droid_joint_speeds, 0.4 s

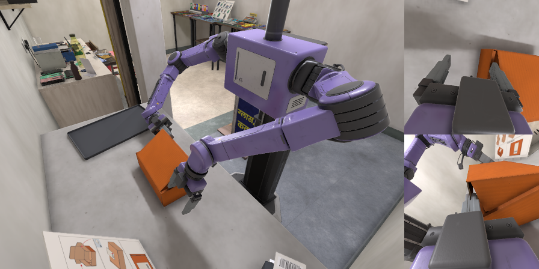R joints 50 57 95 90 16 -69 -78, 450 -109 916, -2 100 2, 88 3 -47, 2. L joints 113 39 43 107 -93 -42 86, 548 163 888, 38 -16 -91, -2 -99 17, 94. Torso joints 781. Base. Camera 694 530 1465, -42 -66 -63, -84 54 0

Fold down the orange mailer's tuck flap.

[0.04, 0.04, -0.01, 0.06, -0.03, 0.04, 0.26, 1.00, 0.00, 0.00, 0.00, 0.00, 0.00, 0.00, 0.00, 0.00, 0.000, 0.000, 0.000, 0.000]
